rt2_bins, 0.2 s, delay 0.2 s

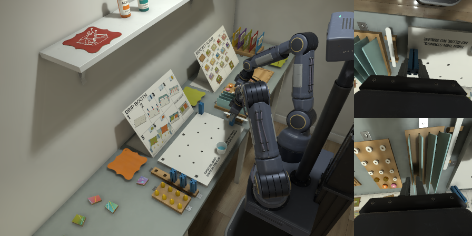R 451 -382 82, 26 0 -97, 0 100 0, 14. L 393 -191 61, 26 0 -97, 0 100 0, 23. Base. Camera 12 834 1097, 43 -58 -69, -83 -55 -6

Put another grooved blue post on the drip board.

0 128 128 128 128 128 128 223 128 128 127 128 128 128 253 128 128 128
